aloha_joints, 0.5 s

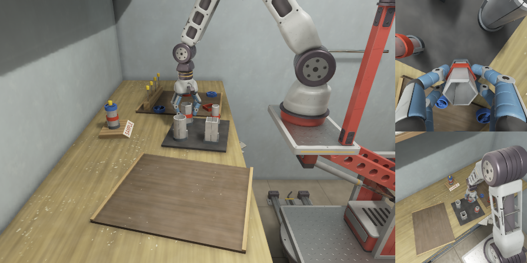R joints 15 33 121 0 27 -36, 712 -118 65, -1 1 -100, 93 36 -1, 39, tips 19 -28 146, 18 27 145, -18 26 145, -18 -27 146. Torso joints 441. Base. Camera 672 915 531, -1 -88 -48, -100 0 1
[0.261, 0.568, 2.119, 0.007, 0.470, -0.634, 0.31, 0.019, -0.028, 0.146, 0.018, 0.027, 0.145, -0.018, 0.026, 0.145, -0.018, -0.027, 0.146, 0.441, 0.000, 0.000, 0.000]

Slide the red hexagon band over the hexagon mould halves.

[0.261, 0.515, 2.113, 0.006, 0.530, -0.631, 0.47, 0.018, -0.040, 0.146, 0.018, 0.040, 0.146, -0.018, 0.040, 0.146, -0.018, -0.040, 0.146, 0.441, 0.000, 0.000, 0.000]
